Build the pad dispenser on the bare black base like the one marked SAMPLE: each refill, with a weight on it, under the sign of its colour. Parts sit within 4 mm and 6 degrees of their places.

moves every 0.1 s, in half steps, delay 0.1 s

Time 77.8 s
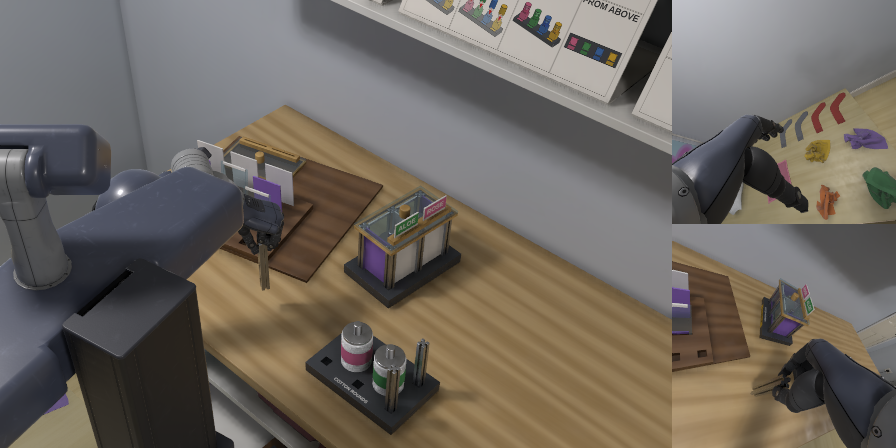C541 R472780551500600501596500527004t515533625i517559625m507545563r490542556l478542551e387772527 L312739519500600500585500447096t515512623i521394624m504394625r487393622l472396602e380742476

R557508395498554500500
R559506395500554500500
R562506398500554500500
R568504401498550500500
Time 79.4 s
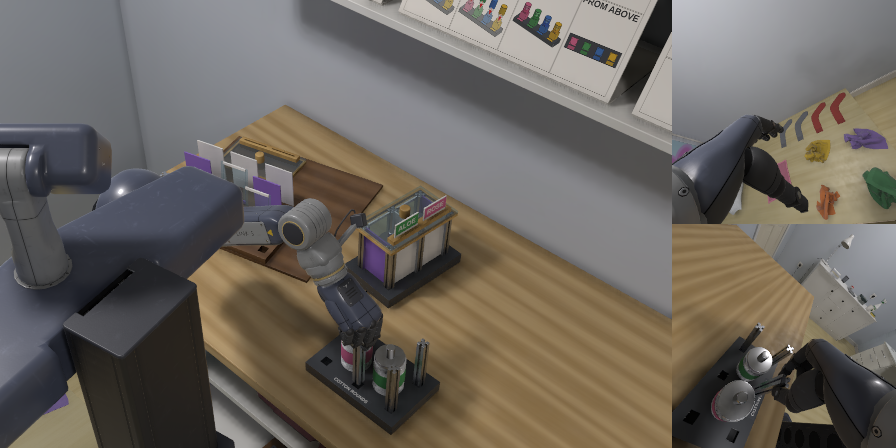C541 R516787499500600500573500431004t517533624i517559625m507545563r490543556l478542551e437769552 L312739519500600500585500447096t515512623i521394624m504394625r487393622l472396602e380742476

Rt501512496l501499501
hold
hold
Rl501499501
hold
Rl501499501
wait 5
R500500498
hold
hold
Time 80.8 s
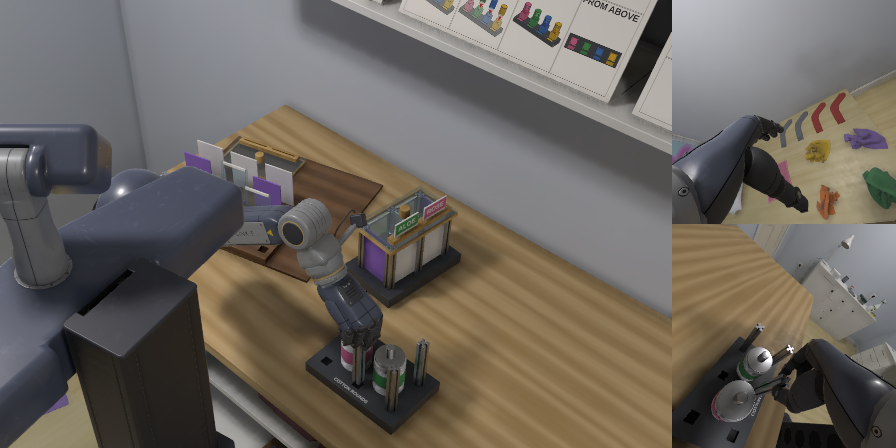C541 R516787499500600500573500431004t516533624i517559625m507545563r490543557l479540552e437769552 L312739519500600500585500447096t515512623i521394624m504394625r487393622l472396602e380742476

R500500498
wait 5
R503502497500498502500
R503504497498496501500
hold
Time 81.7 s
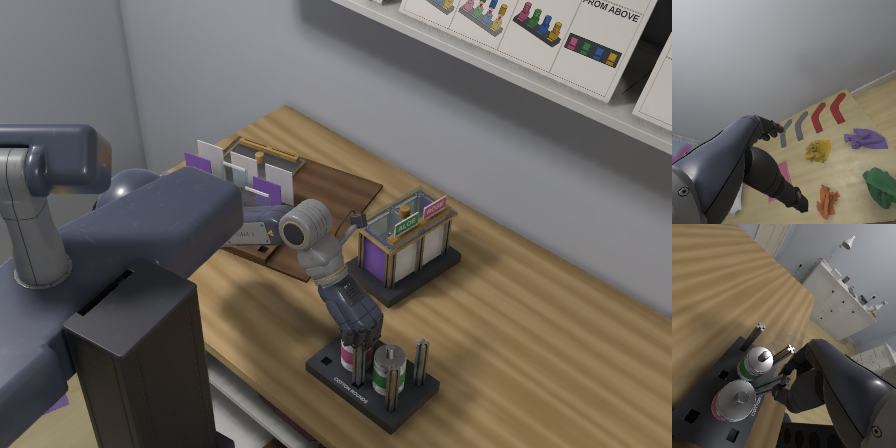C541 R516787499499600500573500432004t516533624i517559625m507545563r490543557l479540552e437769552 L312739519500600500585500447096t515512623i521394624m504394625r487393622l472396602e380742476

hold
hold
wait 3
R500498498
R500496500
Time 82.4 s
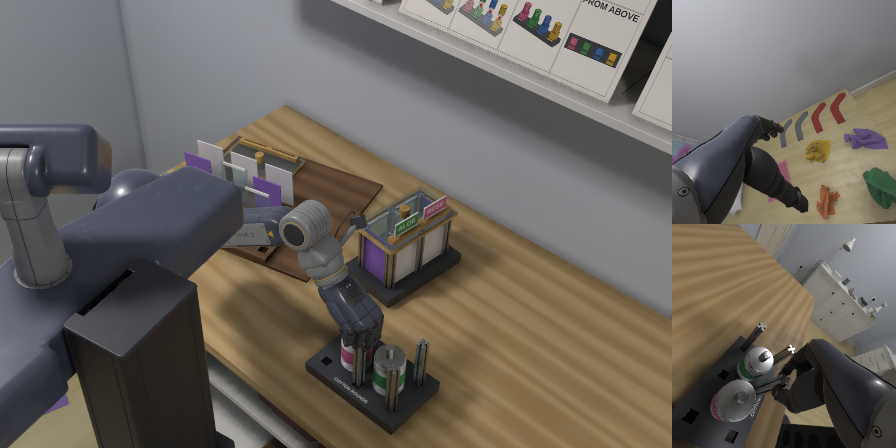C541 R516787499499600499574500433004t516533624i517559625m507545563r490543557l479540552e437770552 L312739519500600500585500447096t515512623i521394624m504394625r487393622l472396602e380742476

hold
hold
hold
hold
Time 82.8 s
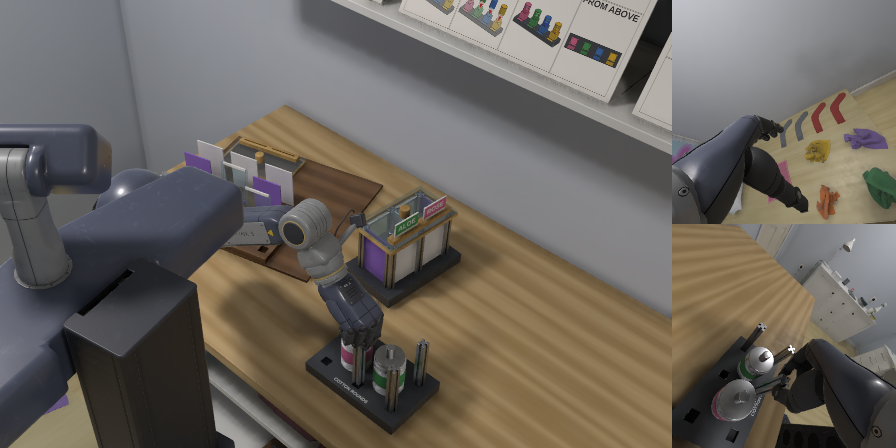C541 R516787500499600499574500433004t516533624i517559625m507545563r490543557l479540552e437770552 L312739519500600500585500447096t515512623i521394624m504394625r487393622l472396602e380742476

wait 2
R501500496
R499502496
R499504496
R501506496
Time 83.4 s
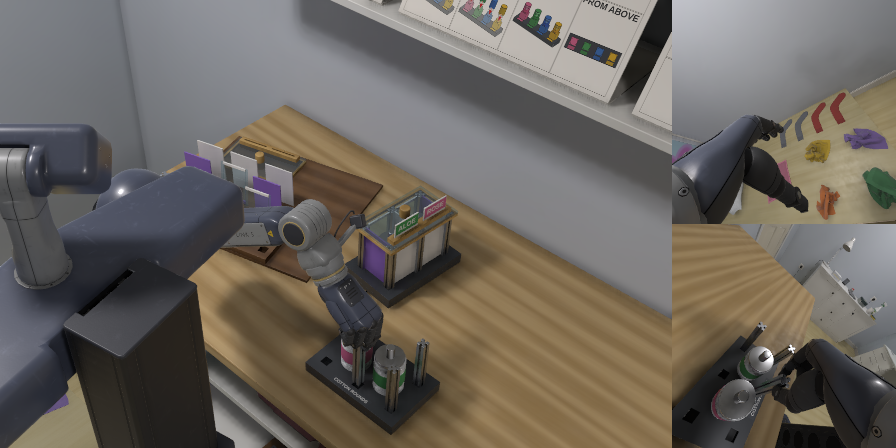C541 R516787499499600499574500433004t516533624i517559625m507545563r490543557l479540552e437770552 L312739519500600500585500447096t515512623i521394624m504394625r487393622l472396602e380742476

R501508496e496500501
R500510498e494500501
R500508498500500502500
R501508496
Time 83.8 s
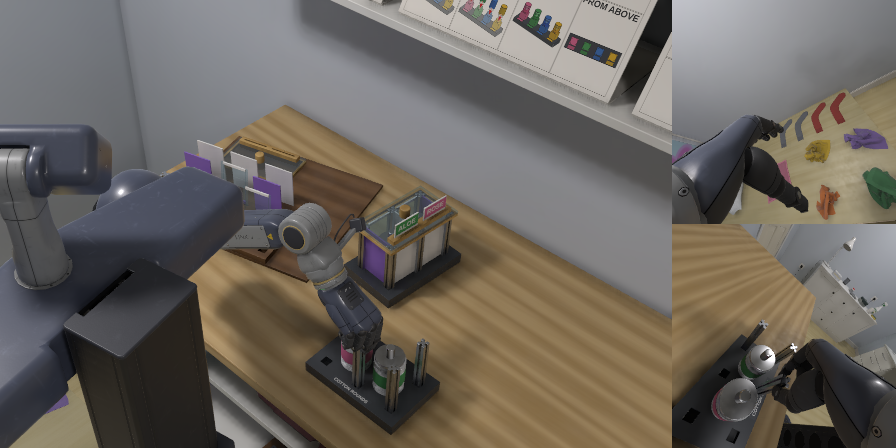C541 R516789499499600499574500433004t516533624i517559625m507545563r490543557l479540552e436770552 L312739519500600500585500447096t515512623i521394624m504394625r487393622l472396602e380742476

R501510496
R500510498
R500506498
hold
